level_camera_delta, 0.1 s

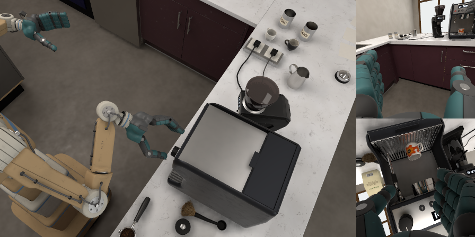R 37 1025 415, 85 48 -22, 41 -33 85, 90, tips 0 -59 180, 43 56 184, 14 56 184, -14 56 184, -43 56 184. L -549 1155 1065, 99 7 -14, -15 8 -99, 156, tips 0 97 180, 43 -93 183, 14 -93 183, -14 -93 183, -43 -93 183. Camera 1273, 7 89 45, 100 -7 0

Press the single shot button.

R513496490500501500501t500499500i500501500m500501500r500500500l500500500 L500500500500500500500
